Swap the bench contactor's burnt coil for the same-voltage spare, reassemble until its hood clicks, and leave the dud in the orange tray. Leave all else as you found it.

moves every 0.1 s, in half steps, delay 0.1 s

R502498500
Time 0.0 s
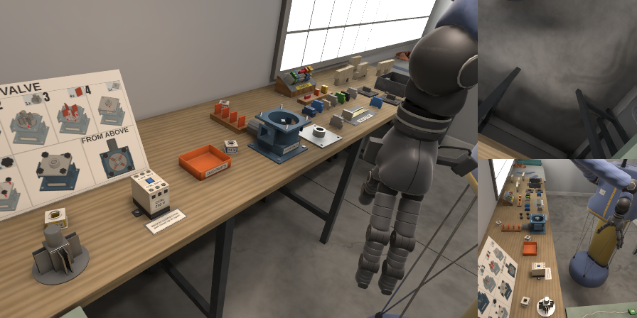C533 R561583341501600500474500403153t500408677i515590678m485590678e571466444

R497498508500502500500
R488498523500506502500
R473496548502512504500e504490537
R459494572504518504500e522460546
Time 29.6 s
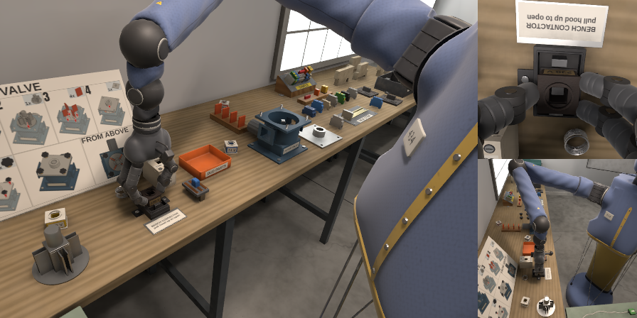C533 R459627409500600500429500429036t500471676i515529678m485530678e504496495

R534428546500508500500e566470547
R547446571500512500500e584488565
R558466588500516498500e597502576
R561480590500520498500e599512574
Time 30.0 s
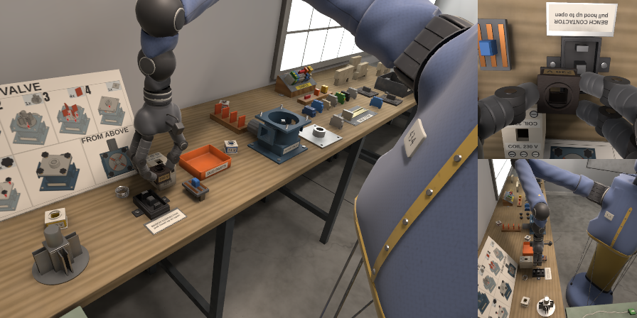C533 R465614418499600500425499434036t500471676i515529678m485530678e517489504

R563490593502522498500e601524572
R561494590502522500500e608532571
R561500592502522500500e612536565
R562506588502520498500e609538559
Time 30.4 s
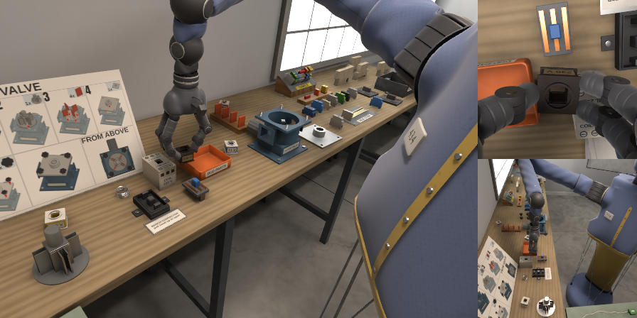C533 R478611438499600500416499446036t500471676i515529678m485530678e539493520

R553518578502514498500e592542547
R540526558502510498500e569542535
R527530537502506498500e544532522
R513524515e519520510
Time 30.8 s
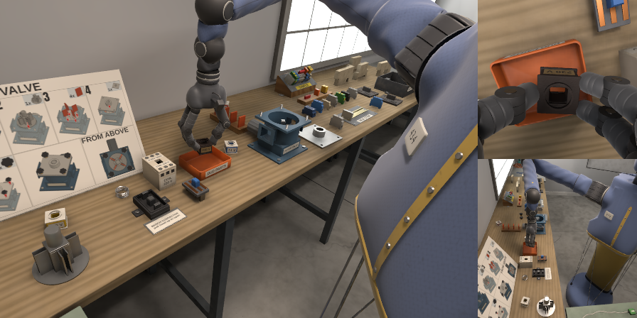C533 R489615454500600500410500455036t500471676i515529678m485530678e559501530

R504512502e506512505
Re502508502
hold
hold
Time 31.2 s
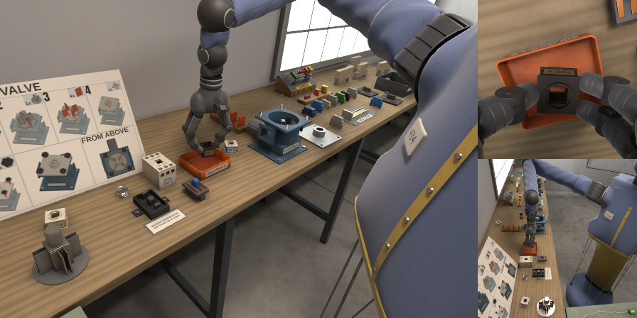C533 R490619457500600500410500456036t500471676i515529678m485530678e561504531

hold
hold
R500496496
hold
R500494496
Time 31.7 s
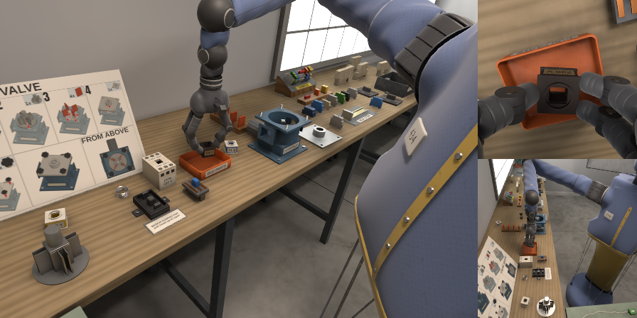C533 R490619457500600500410500456036t500471676i515529678m485530678e560504531

hold
hold
hold
R497504506
R494514516
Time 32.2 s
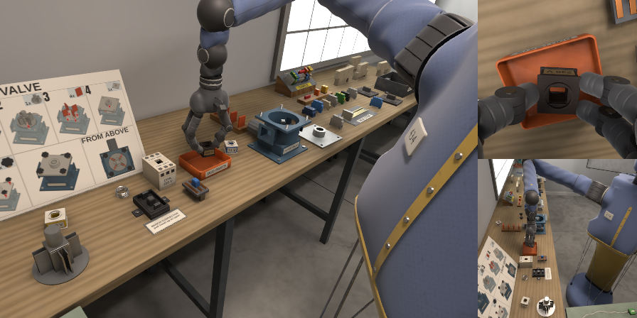C533 R490619457500600500410500456036t500471676i515529678m485530678e560503531

R494532518
R497544514e505520507
R499546506e500518504
R500538500e496516502
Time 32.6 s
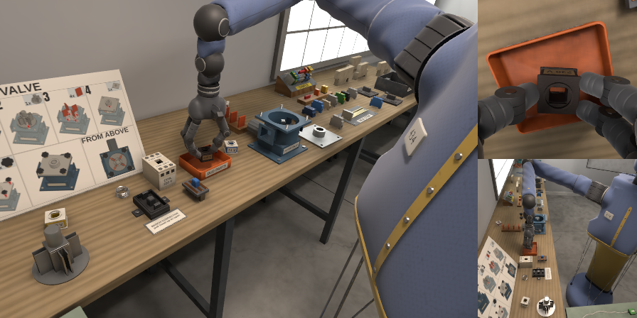C533 R488626460501600500410501456036t500471676i515529678m485530678e560506531

R502526496e498512502
R502514496
hold
R502500498
